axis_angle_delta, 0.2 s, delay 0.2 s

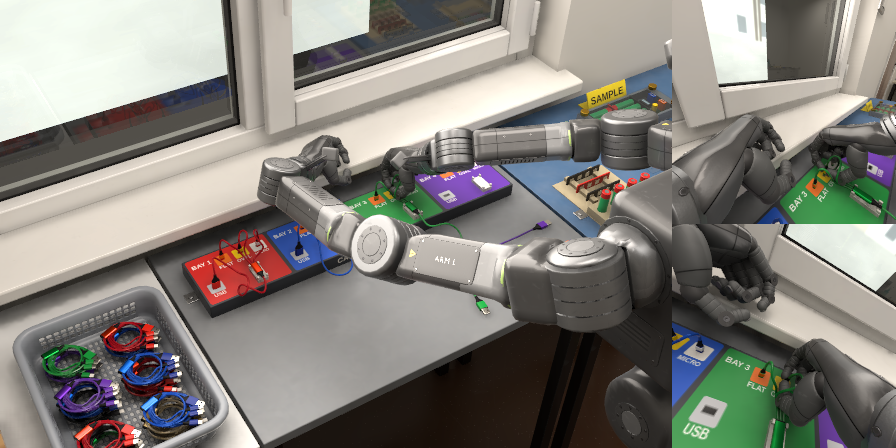R 650 90 35, 14 19 -97, 99 -9 12, 0, tips 17 38 106, 19 54 109, 7 45 62, -10 43 55, -22 42 51. L 685 167 101, -7 -72 -69, -86 40 -32, 5, tips 18 -32 107, 18 -62 108, 6 -44 74, -10 -40 66, -21 -39 60. Base. Camera -456 890 1160, 64 -39 -67, -52 -86 0

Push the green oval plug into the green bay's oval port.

right position: -0.2 -0.3 -1.5; rotation: -0.31 0.94 -0.17 0.6; thumb: 0.6 2.8 -2.1; index: 0.7 -2.7 -2.3; middle: 0.0 0.0 0.0; ring: 0.0 -0.1 0.1; little: 0.1 -0.1 0.1
left position: 0.1 0.0 0.0; rotation: -0.20 0.93 -0.30 0.1; gripper: 0.5; thumb: 0.0 0.0 0.0; index: 0.0 0.0 0.0; middle: 0.0 0.0 0.0; ring: 0.0 0.0 0.0; little: 0.0 0.0 0.1
